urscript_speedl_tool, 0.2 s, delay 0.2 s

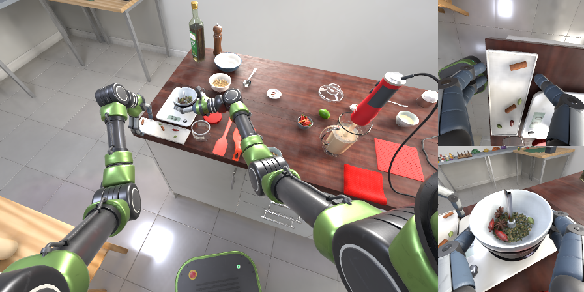R -147 637 667, -71 35 61, 65 0 76, 99, tips 0 -57 145, 12 59 147, -12 58 146. L -324 679 569, 1 100 2, 31 -2 95, 80, tips 0 48 146, 12 -49 147, -12 -49 147. Base. Head -9 56. Camera 696, 0 83 55, 100 0 0

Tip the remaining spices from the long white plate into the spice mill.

speedl(in_tool([0.000, 0.000, 0.000, 0.00, 0.00, 0.00]), a=5) # right
rq_move(85) # right
set_thumb([0.000, 0.000, 0.000]) # right
set_index([0.000, 0.000, 0.000]) # right
set_middle([0.000, 0.000, 0.000]) # right
speedl(in_tool([0.000, 0.000, 0.000, 0.00, 0.00, 0.00]), a=5) # left
rq_move(87) # left
set_thumb([0.000, 0.000, 0.000]) # left
set_index([0.000, 0.000, 0.000]) # left
set_middle([0.000, 0.000, 0.000]) # left
set_base([0.000, 0.000, 0.00])
set_head([0.00, 0.00])
